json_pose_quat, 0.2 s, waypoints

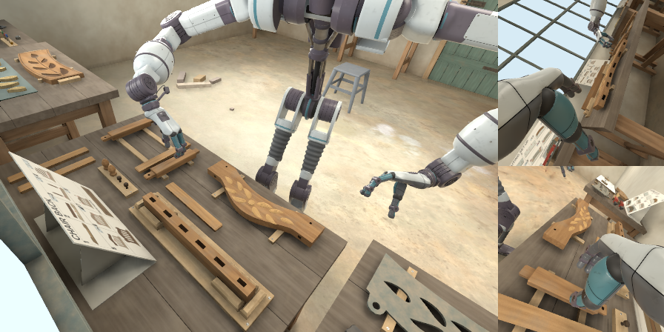R 462 -367 808, -1 1 -100, 24 97 1, 58, tips 22 19 154, 34 97 155, 9 97 155. L 298 412 806, 73 -24 -64, -26 78 -58, 119, tips 21 14 152, 33 -129 154, 9 -130 154. Base. Camera 1083 277 1465, -69 -33 -65, -49 87 7
{"right": {"position": [0.462, -0.367, 0.808], "rotation": [0.005, -0.120, -0.993, -0.005], "gripper": 0.058, "thumb": [0.022, 0.019, 0.154], "index": [0.034, 0.097, 0.155], "middle": [0.009, 0.097, 0.155]}, "left": {"position": [0.298, 0.412, 0.806], "rotation": [0.354, -0.240, 0.874, -0.232], "gripper": 0.119, "thumb": [0.021, 0.014, 0.152], "index": [0.033, -0.129, 0.154], "middle": [0.009, -0.130, 0.154]}, "base": [0.000, 0.000, 0.000]}

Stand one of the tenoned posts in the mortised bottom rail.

{"right": {"position": [0.460, -0.371, 0.791], "rotation": [0.004, -0.113, -0.994, -0.001], "index": [0.034, 0.096, 0.155], "middle": [0.009, 0.097, 0.154]}, "left": {"position": [0.299, 0.411, 0.807], "thumb": [0.021, 0.013, 0.152], "index": [0.032, -0.130, 0.154], "middle": [0.008, -0.130, 0.154]}}
